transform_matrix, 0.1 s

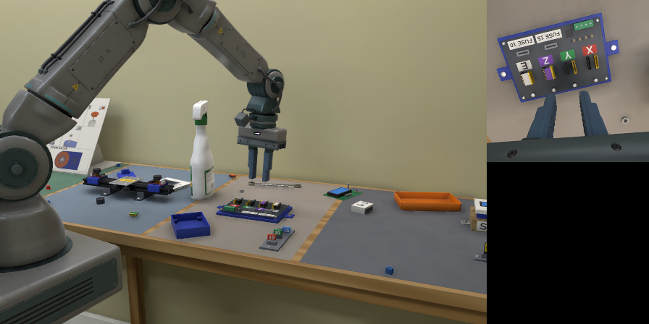R 588 -162 83, -6 5 -100, -3 100 5, 27. Base. Camera -357 -737 382, 81 53 -23, 55 -84 -1
matrix: -0.998 -0.028 -0.055 0.588 -0.031 0.998 0.049 -0.162 0.054 0.051 -0.997 0.083; gripper: 0.027
base: 0.000 0.000 0.000

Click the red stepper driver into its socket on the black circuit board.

matrix: -0.986 0.128 -0.108 0.606 0.116 0.987 0.113 -0.143 0.121 0.099 -0.988 0.091
